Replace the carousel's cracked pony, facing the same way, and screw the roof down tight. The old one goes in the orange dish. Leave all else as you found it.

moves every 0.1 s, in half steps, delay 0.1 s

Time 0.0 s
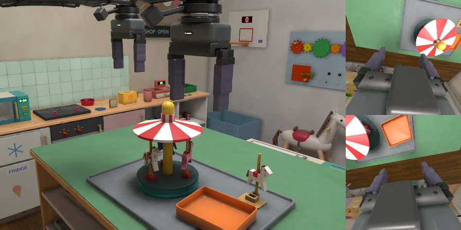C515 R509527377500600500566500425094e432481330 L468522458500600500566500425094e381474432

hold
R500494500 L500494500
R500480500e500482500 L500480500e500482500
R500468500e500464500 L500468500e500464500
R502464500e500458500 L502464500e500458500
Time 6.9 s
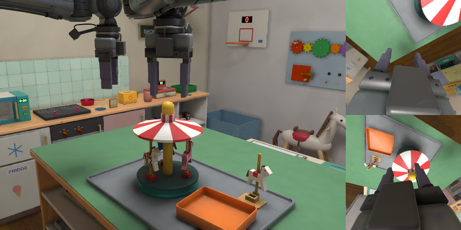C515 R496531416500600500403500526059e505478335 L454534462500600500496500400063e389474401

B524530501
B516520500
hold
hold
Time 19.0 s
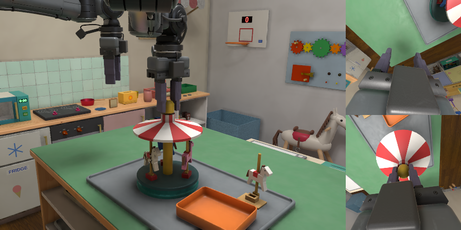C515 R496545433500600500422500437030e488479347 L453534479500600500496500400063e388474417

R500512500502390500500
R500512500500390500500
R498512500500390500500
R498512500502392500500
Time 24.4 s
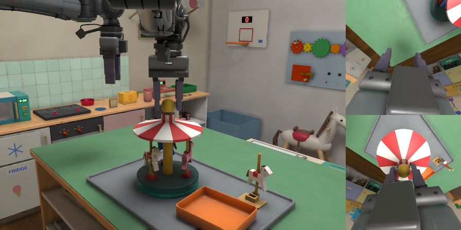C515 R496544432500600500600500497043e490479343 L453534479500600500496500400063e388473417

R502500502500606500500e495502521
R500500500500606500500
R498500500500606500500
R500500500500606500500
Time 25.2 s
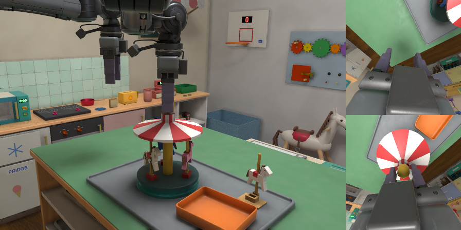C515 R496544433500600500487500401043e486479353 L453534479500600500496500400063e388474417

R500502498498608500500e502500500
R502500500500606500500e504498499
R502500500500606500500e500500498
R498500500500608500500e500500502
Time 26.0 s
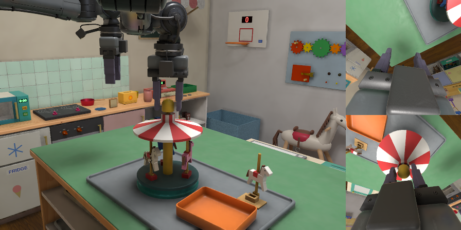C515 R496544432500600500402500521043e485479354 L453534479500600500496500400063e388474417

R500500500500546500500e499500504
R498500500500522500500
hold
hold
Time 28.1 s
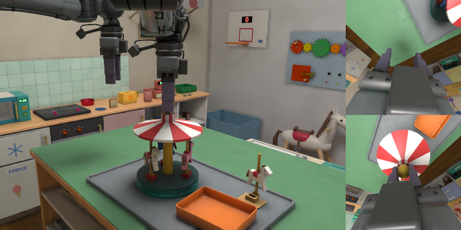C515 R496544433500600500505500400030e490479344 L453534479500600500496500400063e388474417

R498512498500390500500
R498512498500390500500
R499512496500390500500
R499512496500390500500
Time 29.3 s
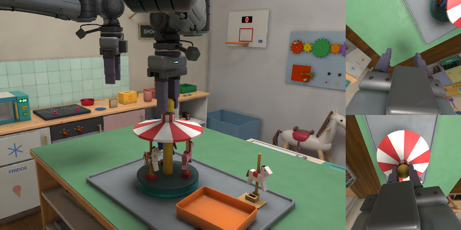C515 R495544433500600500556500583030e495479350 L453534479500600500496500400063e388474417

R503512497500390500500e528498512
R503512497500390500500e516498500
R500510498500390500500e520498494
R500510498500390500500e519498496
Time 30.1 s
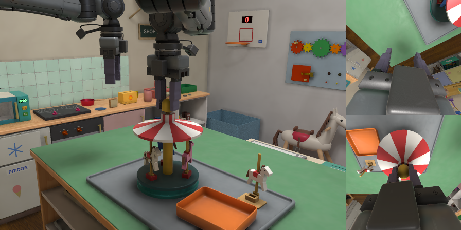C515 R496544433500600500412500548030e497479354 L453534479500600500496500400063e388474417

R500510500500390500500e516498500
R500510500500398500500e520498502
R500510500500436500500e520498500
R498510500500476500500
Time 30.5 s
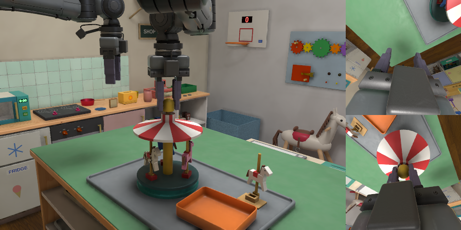C515 R496544433500600500405500469030e498478354 L453534479500600500496500400063e388474417

hold
hold
R498494500
R500478500500502500500e450502495
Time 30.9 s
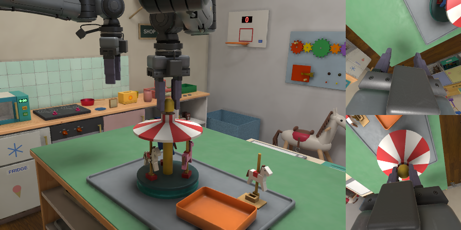C515 R496544433500600500408500460030e498478354 L453534479500600500496500400063e388474417

R513464497500512500500e430500491
R530466486500528500500e436498492
R560484476500554500500e473500484
R585504467500576500500
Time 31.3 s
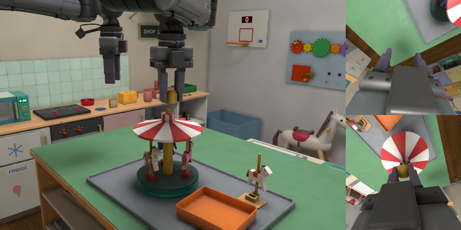C515 R499538432500600500405500470030e485479353 L453534479500600500496500400063e388474417

R596512462500584500500
R596514462500588498500
R589520466498588498500
R580528470498586500500 L502500498
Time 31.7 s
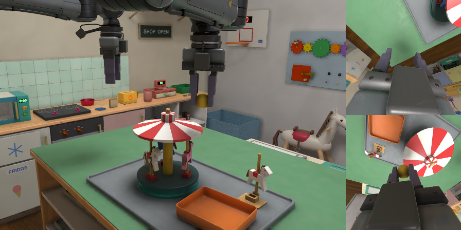C515 R519539424499600500405499532030e486479348 L453534479500600500496500400063e388474417

R564542477500588500500 L511502488
R545560481500588498500 L522504476
R527578488500586498500 L538504455
R513590495500586498500e525498489 L556504441
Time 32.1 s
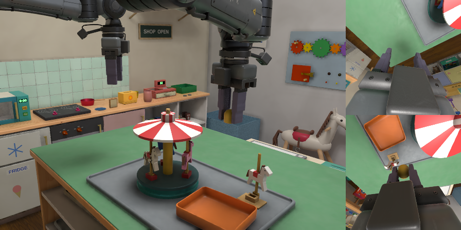C515 R533549418499600500447500585030e494479343 L456534476500600500496500400063e387474419

R504598499500588498500 L564506430
R498602502502588498500 L568506425
R498600502502584498500 L570506423
R496594501500580500500 L570506423
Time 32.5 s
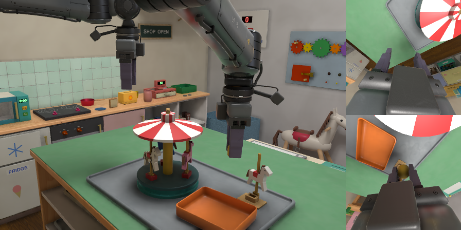C515 R536571418500600500513500599030e498479345 L469536461500600500496500400063e385475429

R495574503500562500500 L570506423
R498552502500542500500 L570506425
R498540500500522500500 L567506427
R498534502 L562504434
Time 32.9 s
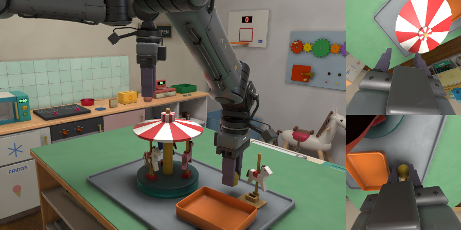C515 R535587418500600500558500581030e497478356 L485537444500600501496501400063e395478438

R498530502 L546502451
R500526502 L530502468
R498516500 L514502485
R500504500500500500513
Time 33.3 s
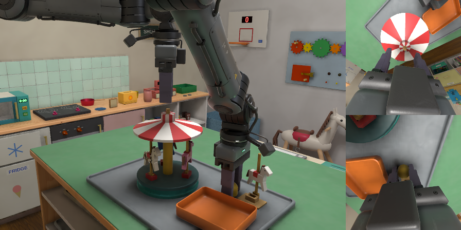C515 R535594418500600500560500580030e500477362 L495538433500600500496500400063e405479439

hold
hold
hold
hold
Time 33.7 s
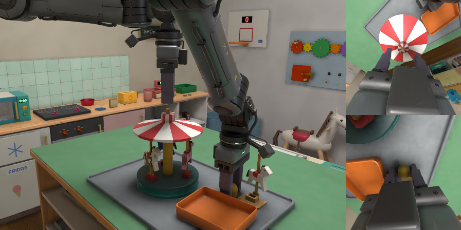C515 R535595418500600500560500580043e501477362 L496538433500600500496500400063e406479439

hold
R500484500 L500512500
R498466498 L500528502500500500493
R495448487499504496500e458508448 L500542502
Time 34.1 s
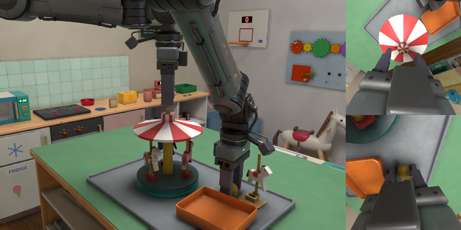C515 R535592418500600500560500580043e500477361 L496540433500600500496500400063e406479439

R491434477501512488496 L500550502500500500488
R478432458501522478500 L498544500
R470432440503532470492 L500532498500500500470
R464434433503536468500 L500516498
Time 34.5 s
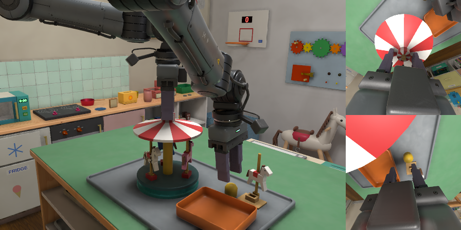C515 R532578411512599500569491572043e490479345 L496549433500600500496500400044e407479440

R465434433503536468497 L500504500
R467436435501534467500e518486434
R469442438500530471500
R476458452501524478500
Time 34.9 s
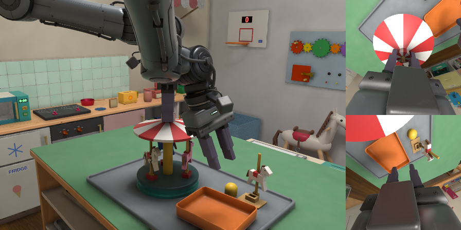C515 R524563397535594496581472551033e490475324 L496550433500600500496500400035e407479440

R487472466500516484500
R493486484498508491500
R499496496
L500492502
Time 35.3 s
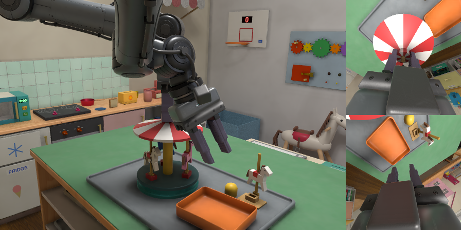C515 R522558390543590493583464543033e492475322 L496550433500600500496500400035e407479440

R500502500500500500500 L500478502
L500466500
L500458500
L500444500
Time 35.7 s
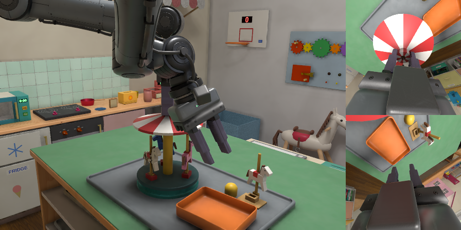C515 R522558390543590492583464543033e491475322 L496545433500600500496500400035e406479440

L500434500
L500444500
L500462500
L500482500
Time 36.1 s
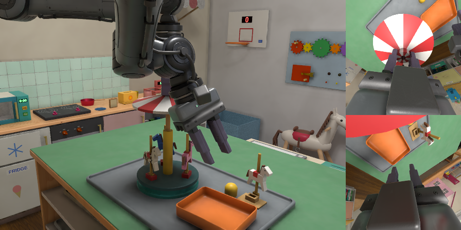C515 R522558390543590492583464543033e491475322 L496533433500600500496500400035e405479438

L500494500
hold
hold
L492500510
R500500502502502500500 L478500524
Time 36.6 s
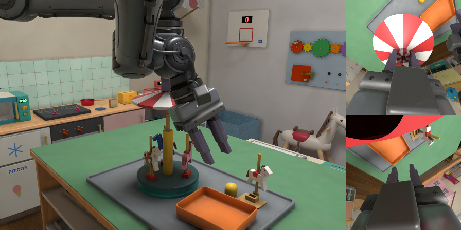C515 R522558390543590492583464543033e491475322 L495531433500600500496500400035e405479438

R490500508508506502500 L458500544
R477500513518512502497 L444500559
R458500524534522503500 L436500568
R446500533546532506500 L431500571
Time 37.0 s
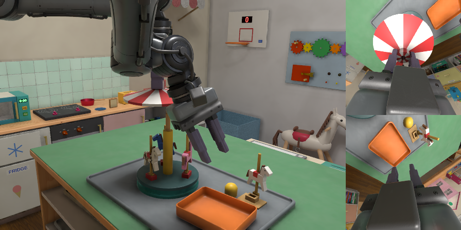C515 R519558392542591497585462536033e489474321 L487531442500600500496500400035e397478436

R436500539554538508500 L431500573
R431498544558540507500 L430500575
R429498544560540507500 L433500573
R429496544562540507500 L433500573
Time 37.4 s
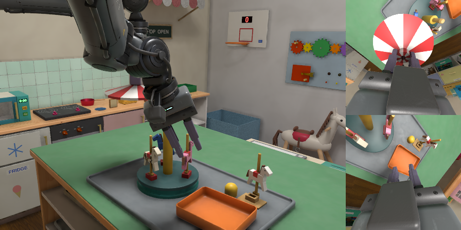C515 R506558400540589520592460495030e476470314 L472531458500600500496500400035e386476429

R431494542562542507500 L436500570
R431494542560542507497 L442498561
R436494539556538506500 L457500546
R446494533550534505500 L473500531
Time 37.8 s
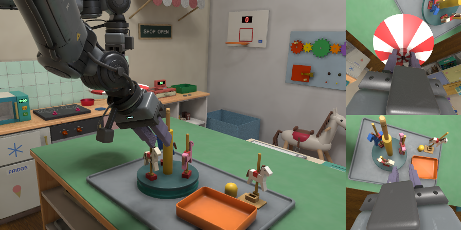C515 R490557410546576546584478451030e463466314 L457531473500600500496500400035e386473419

R460494524538526504500 L488500516
R474496517526516504500
R490498506512508501500 L502498500
hold
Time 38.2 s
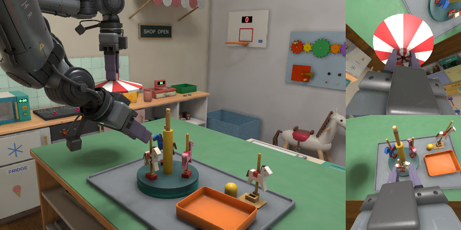C515 R481556416554562556573499431028e454465319 L453531478500600500496500400035e387473417

R500500500
hold
hold
L500500500
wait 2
R503508513500506500500
R505514522500514500500
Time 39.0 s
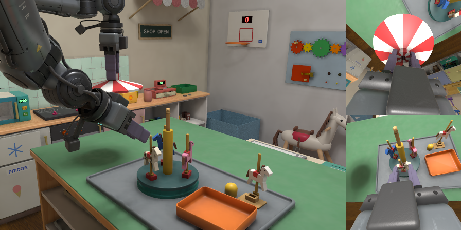C515 R480556416555562557572500431027e453465320 L453531478500600500496500400035e387473417

R504508521e503512535
Re522514511
R503502497500502500496e524514501
R506510511500506500500e503510525
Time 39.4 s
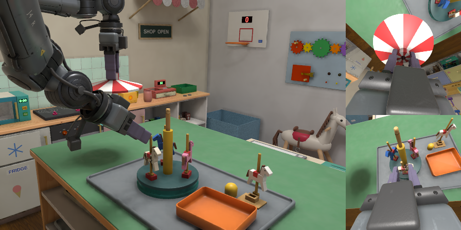C515 R481558419558561553568500426027e454467326 L453531478500600500496500400035e387473417

R514520530500512500493
R516524530500510500500
R518520520
R513512507
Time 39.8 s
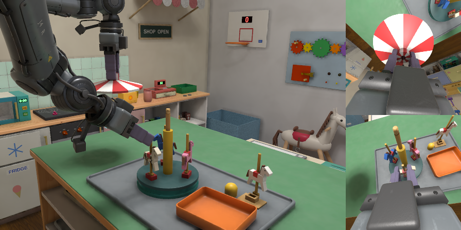C515 R484561424562561549563500422020e454469335 L453531478500600500496500400035e387473417

R505506503
hold
R500498500500500500480
R500498500
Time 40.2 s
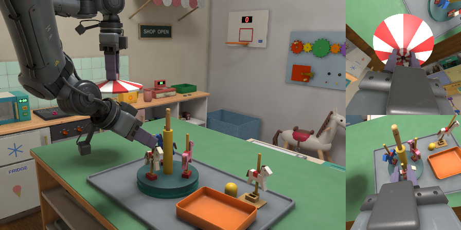C515 R485563425562561549563499422020e455470337 L453531478500600500496500400035e387473417

hold
hold
hold
hold
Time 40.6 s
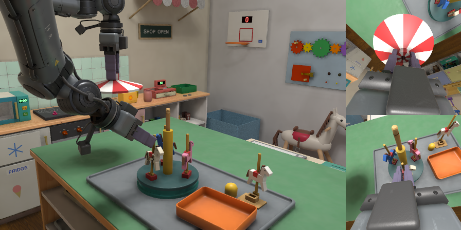C515 R485563425562561549563499422003e455470337 L453531478500600500496500400035e387473417

hold
R500494500
R500486500
R500480500
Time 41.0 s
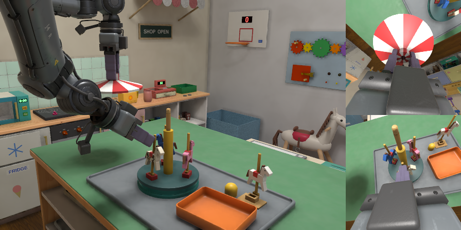C515 R485562425562561549563499422000e455470336 L453531478500600500496500400035e387473417

R500474500
R500474498
R500478500
R500488500
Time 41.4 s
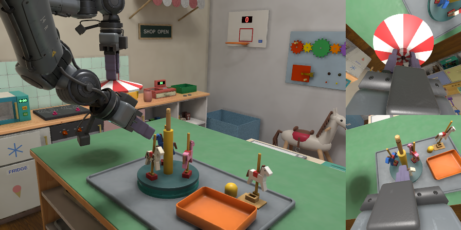C515 R485557425562561549563499422000e454469333 L453531478500600500496500400035e387473417

R500496500
hold
hold
R500500500500500500522
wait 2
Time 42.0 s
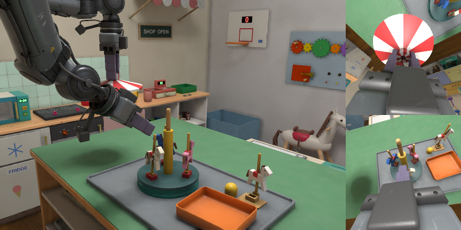C515 R485555425562561549563499422000e454468332 L453531478500600500496500400035e387473417

hold
hold
hold
hold
R500508500495500505500
